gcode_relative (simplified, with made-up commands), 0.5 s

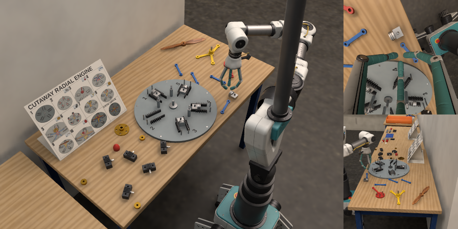R 356 -286 110, 0 2 -100, -48 88 2, 15, tips 0 -14 199, 12 7 199, -12 7 199. Base. Camera -163 893 1346, 39 -52 -76, -80 -59 -1

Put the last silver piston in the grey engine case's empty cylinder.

G91 G1 X-11.4 Y-27.0 Z-42.5 A-0.3 B-0.3 C-2.0 S15.2
